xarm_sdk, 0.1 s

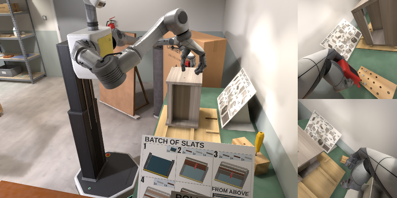R 650 -288 1186, -18 0 -98, 97 17 -18, 43, tips 14 21 134, 25 80 135, 7 81 136, -11 81 131. L 617 420 956, 1 0 -100, -82 57 -1, 35, tips 14 -25 134, 22 -76 135, 6 -76 135, -11 -65 129. Base. Camera 668 -1229 1509, -20 87 -45, 98 21 -3
right.set_servo_cartesian([650.3, -287.5, 1185.9, -169.9, -1.7, 99.4])
right.set_gripper_position(355)
right.move_thumb(13.7, 21.0, 134.3)
right.move_index(25.0, 80.4, 135.2)
right.move_middle(6.6, 80.6, 135.7)
right.move_ring(-11.4, 81.2, 131.4)
left.set_servo_cartesian([616.7, 419.7, 955.9, -179.7, 0.2, -125.0])
left.set_gripper_position(289)
left.move_thumb(14.4, -24.7, 133.7)
left.move_index(22.2, -75.7, 135.4)
left.move_middle(6.2, -76.5, 135.3)
left.move_ring(-11.4, -64.8, 129.4)
base.move(0.0, 0.0, 0.0)

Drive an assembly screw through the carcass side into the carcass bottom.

right.set_servo_cartesian([650.5, -287.4, 1185.8, -169.9, -1.8, 99.4])
right.set_gripper_position(356)
right.move_thumb(13.7, 20.2, 134.1)
right.move_index(24.9, 80.8, 135.2)
right.move_middle(6.4, 81.1, 135.7)
right.move_ring(-11.4, 82.0, 131.6)
left.set_servo_cartesian([617.2, 419.7, 958.7, -179.8, 0.3, -125.0])
left.set_gripper_position(162)
left.move_thumb(15.4, -74.7, 109.7)
left.move_index(21.5, -43.7, 123.3)
left.move_middle(6.2, -57.0, 127.9)
left.move_ring(-11.8, -62.3, 128.6)
